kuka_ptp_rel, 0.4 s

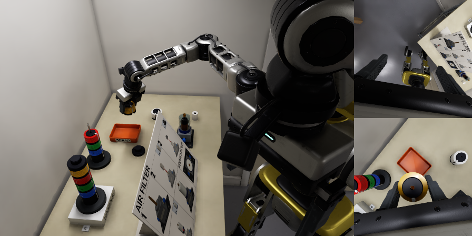R joints 81 103 -88 99 -110 75 71, 309 -633 1000, 11 -35 -93, -95 -31 1, 55. L joints 159 18 -130 72 -28 105 -141, 382 132 1372, 0 0 -100, 0 -100 0, 110. Torso joints 469. Base. Camera 575 255 1655, -38 -68 -62, -86 51 -3

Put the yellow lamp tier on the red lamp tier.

R: PTP_REL {A1 1.15, A2 -12.32, A3 6.40, A4 -12.58, A5 4.94, A6 -0.43, A7 -26.17}
R: GRIP(44.9)
